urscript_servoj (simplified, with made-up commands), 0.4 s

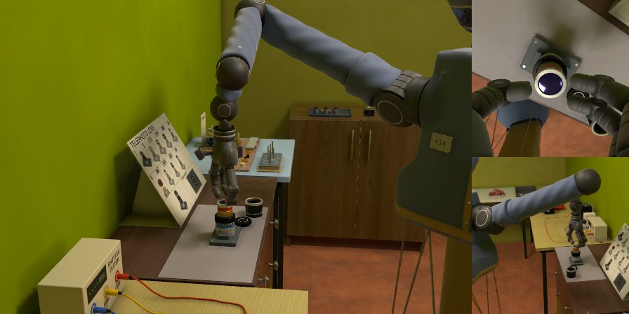R joints -30 119 26 129 -69 15 -105, 555 -455 117, 0 0 -100, -34 -94 0, 44, tips 0 -34 159, 15 33 161, -15 33 161. Torso joints 577. Base. Camera 1377 703 670, -57 -77 -29, -80 60 -1
servoj([-0.5163, 2.0751, 0.4578, 2.2431, -1.2050, 0.2588, -1.8368])
rq_move(181)
set_thumb([0.000, -0.034, 0.159])
set_index([0.015, 0.033, 0.161])
set_middle([-0.015, 0.033, 0.161])
set_torso([0.577])
set_base([0.000, 0.000, 0.0000])

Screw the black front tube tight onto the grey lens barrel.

servoj([-0.3444, 1.9348, 0.3811, 2.3214, -1.3426, 0.2489, -1.9011])
rq_move(150)
set_thumb([0.000, -0.043, 0.169])
set_index([0.015, 0.042, 0.171])
set_middle([-0.015, 0.042, 0.171])
set_torso([0.576])
set_base([0.000, 0.000, -0.0002])
